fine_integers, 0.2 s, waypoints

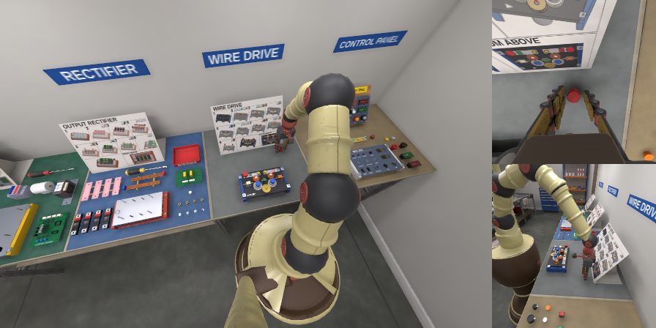R 594 -181 887, 0 0 -100, -1 -100 0, 40. Base. Camera 45 174 1730, 49 -12 -86, -23 -97 0
59420,-18114,88703,-31378,195,-19,3994,0,0,0

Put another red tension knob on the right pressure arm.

59471,-17953,88729,-31380,194,-23,3993,7,-4,0
